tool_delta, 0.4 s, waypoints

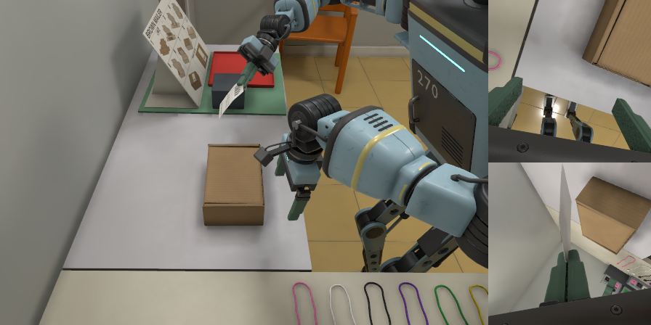R 1 530 911, -46 45 -76, 71 71 0, 0. L 95 574 536, -14 99 8, -16 -10 98, 108. Base. Camera 733, 1 67 74, 100 -1 0

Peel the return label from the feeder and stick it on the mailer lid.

R413502612499499499499 L500500500 B500500500
